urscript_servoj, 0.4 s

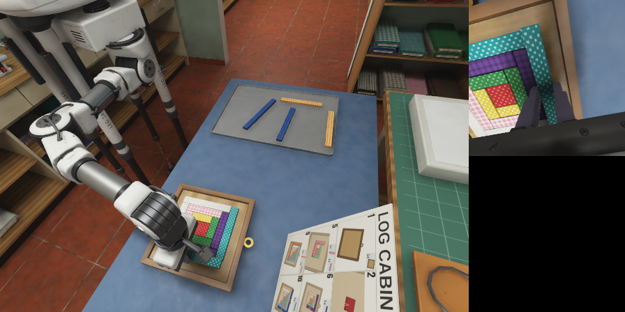R joints 76 95 -93 78 -85 89 -14, 719 -367 49, 0 1 -100, 27 -96 -1, 20. Torso joints 592. Base. Camera 958 -429 638, -40 50 -77, 84 54 -9
servoj([1.3315, 1.6494, -1.6166, 1.3546, -1.4760, 1.5472, -0.2505])
rq_move(208)
set_torso([0.592])
set_base([0.000, 0.000, 0.0000])

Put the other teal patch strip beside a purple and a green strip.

servoj([1.3369, 1.6376, -1.6274, 1.3707, -1.4913, 1.5252, -0.2402])
rq_move(255)
